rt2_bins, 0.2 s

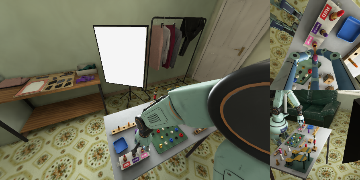R 293 96 108, 0 0 -100, 97 22 0, 8, tips 0 -11 146, 11 6 146, -11 6 146. Base. Camera 63 192 709, 79 -16 -59, -20 -98 0

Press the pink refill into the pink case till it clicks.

0 128 128 127 128 128 128 255 128 128 128 128 128 128 128 128 128 128 128 128
